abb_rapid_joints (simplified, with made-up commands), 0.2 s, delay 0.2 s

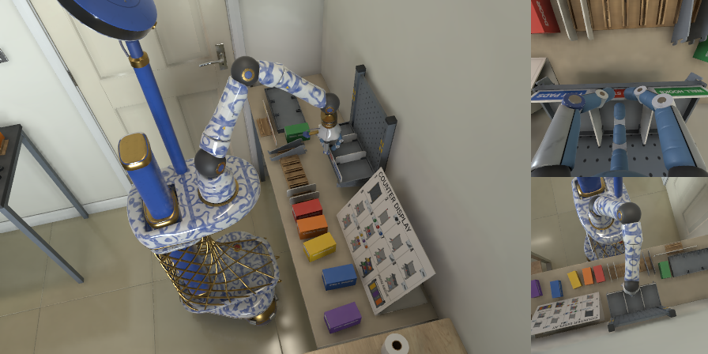R joints -34 35 -41 103 30 51 -73, 533 34 979, 5 2 -100, 59 80 5, 18, tips 0 -17 146, 14 8 146, -15 9 147. Torso joints 577. Base. Camera 56 -964 2217, 12 60 -79, 95 -29 -8
MoveAbsJ [-34.3,34.6,-40.6,102.7,30.0,50.5,-73.5], v10, fine, tool0;
g_MoveTo 17.6;
Set_thumb [0.0,-16.6,146.3];
Set_index [14.3,8.1,146.3];
Set_middle [-14.9,8.9,147.0];
Set_torso [576.9];
Set_base [0.0,0.0,0.0];

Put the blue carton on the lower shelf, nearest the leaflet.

MoveAbsJ [-36.8,24.6,-47.1,113.4,25.2,49.7,-67.7], v300, fine, tool0;
g_MoveTo 63.7;
Set_thumb [0.0,-42.1,146.4];
Set_index [36.4,20.8,146.3];
Set_middle [-36.5,20.7,146.2];
Set_base [0.2,0.1,0.0];
